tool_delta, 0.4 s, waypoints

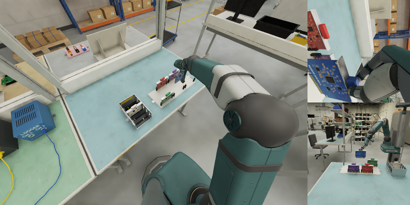R 197 484 572, 46 79 40, -65 0 76, 0, tips 15 36 124, 16 57 125, 7 45 63. Base. Head 52 58. Camera 716, 0 85 53, 100 0 0

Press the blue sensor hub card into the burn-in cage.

R480635508494499493500t503526488i505475488m500500500 B500500500 E499500
